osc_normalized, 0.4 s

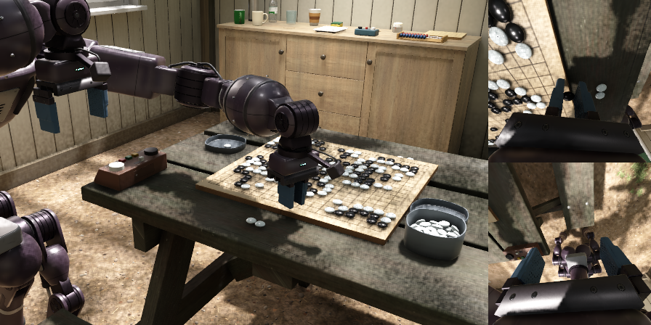R 650 -27 256, 0 0 -100, 0 -100 0, 94. L 928 272 49, -1 -1 -100, -37 -93 1, 20. Camera 1337 -560 512, -50 78 -38, 84 54 1

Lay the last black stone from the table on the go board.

[0.000, -0.001, 0.000, 0.000, 0.000, 0.000, -1.00, -0.241, 0.537, 0.022, 0.001, -0.011, -0.163, 0.65]
